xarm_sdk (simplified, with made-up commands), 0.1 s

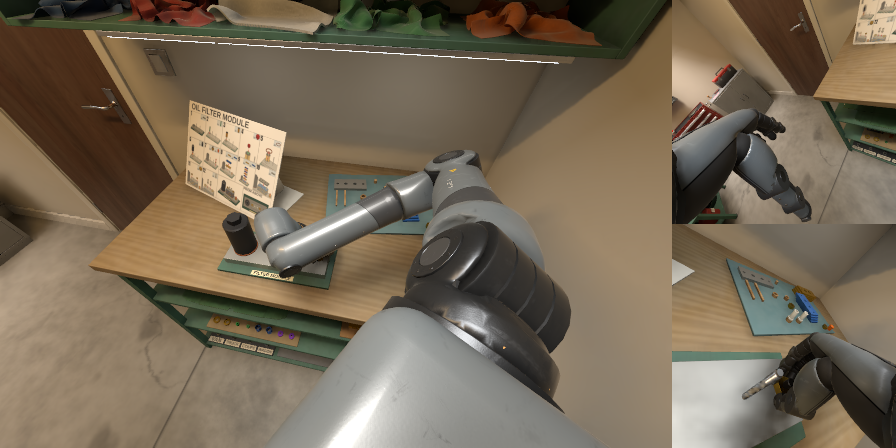R 410 -327 50, 0 0 -100, -17 -99 0, 21, tips 11 26 123, 25 64 124, 6 65 124, -13 41 58. L 542 273 254, 0 0 -100, -100 0 0, 96, tips 17 13 122, 29 -106 123, 6 -107 125, -18 -107 121. Base. Head -48 48. Camera 102 -58 623, 45 -50 -74, -74 -67 0
right.set_servo_cartesian([410.1, -326.8, 49.8, 180.0, 0.0, -9.8])
right.set_gripper_position(190)
right.move_thumb(11.4, 26.4, 122.8)
right.move_index(25.1, 64.1, 124.2)
right.move_middle(5.6, 64.6, 124.4)
right.move_ring(-13.4, 41.5, 58.0)
left.set_servo_cartesian([541.6, 273.0, 254.5, 180.0, -0.1, -90.0])
left.set_gripper_position(850)
left.move_thumb(16.9, 12.7, 121.9)
left.move_index(29.1, -106.0, 123.5)
left.move_middle(5.6, -106.9, 124.6)
left.move_ring(-18.0, -107.0, 121.0)
base.move(0.0, 0.0, 0.0)
head.move(-48.1, 48.0)

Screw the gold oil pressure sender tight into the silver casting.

right.set_servo_cartesian([410.2, -325.6, 47.7, 180.0, 0.0, 15.2])
right.set_gripper_position(308)
right.move_thumb(15.4, 19.4, 123.8)
right.move_index(26.1, 73.1, 125.2)
right.move_middle(5.6, 72.6, 124.4)
right.move_ring(-13.4, 40.4, 62.0)
left.set_servo_cartesian([542.0, 272.6, 254.4, 179.9, 0.0, -90.0])
base.move(-0.1, 0.0, 0.0)
